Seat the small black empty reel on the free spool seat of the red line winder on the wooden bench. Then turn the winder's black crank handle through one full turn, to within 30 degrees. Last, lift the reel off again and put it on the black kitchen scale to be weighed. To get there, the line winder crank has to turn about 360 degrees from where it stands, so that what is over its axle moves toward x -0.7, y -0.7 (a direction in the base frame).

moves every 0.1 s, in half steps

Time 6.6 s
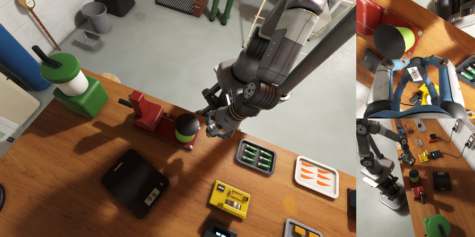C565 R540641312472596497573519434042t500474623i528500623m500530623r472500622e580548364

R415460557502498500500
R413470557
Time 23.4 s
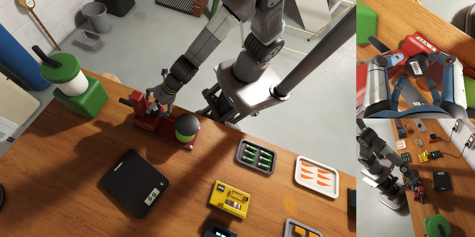C565 R487653338457590495571531437067t500460623i541500623m500541623r459500623e556555367

R500516502t500505500i495500500m500495500r505500500
R500508502t500505500i495500500m500495500r505500500
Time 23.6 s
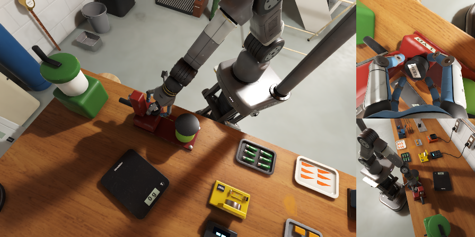C565 R487655338457590495571531437062t500463623i539500623m500538623r462500623e555556366

Rt500505500i495500500m500495500r505500500
Rt500505500i495500500m500495500r505500500
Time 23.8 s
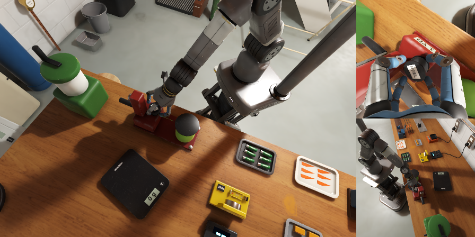C565 R487656338457590495571531437056t500466623i536500623m500536623r465500623e555556366

R502498502t500505500i495500500m500495500r505500500
Rt500505500i495500500m500495500r505500500
